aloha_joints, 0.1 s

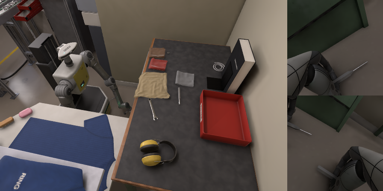R joints 6 17 -51 65 -28 -42 88, 486 -164 4, 1 5 -100, 98 -22 0, 1, tips 18 37 122, 19 61 123, 7 47 73, -11 45 65. L joints 32 5 -79 35 -11 -33 103, 600 47 4, 0 -5 -100, -100 -7 0, 0, tips 18 -38 122, 19 -62 123, 7 -47 73, -11 -45 65. Torso joints 256. Base. Camera 924 -1001 1820, -12 61 -78, 98 18 -1
[0.556, 0.089, -1.381, 0.609, -0.197, -0.571, 1.794, 0.00, 0.018, -0.038, 0.122, 0.019, -0.062, 0.123, 0.007, -0.047, 0.073, -0.011, -0.045, 0.065, 0.101, 0.290, -0.898, 1.141, -0.491, -0.731, 1.540, 0.01, 0.018, 0.037, 0.122, 0.019, 0.061, 0.123, 0.007, 0.047, 0.073, -0.011, 0.045, 0.065, 0.256, 0.000, 0.000, 0.000]

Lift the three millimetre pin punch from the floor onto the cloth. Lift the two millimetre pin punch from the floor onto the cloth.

[0.552, 0.106, -1.375, 0.652, -0.189, -0.595, 1.777, 0.00, 0.018, -0.044, 0.121, 0.020, -0.058, 0.122, 0.007, -0.047, 0.074, -0.011, -0.045, 0.065, 0.097, 0.296, -0.897, 1.165, -0.481, -0.745, 1.526, 0.00, 0.018, 0.042, 0.121, 0.019, 0.058, 0.121, 0.007, 0.047, 0.073, -0.011, 0.045, 0.065, 0.256, 0.000, 0.000, 0.000]
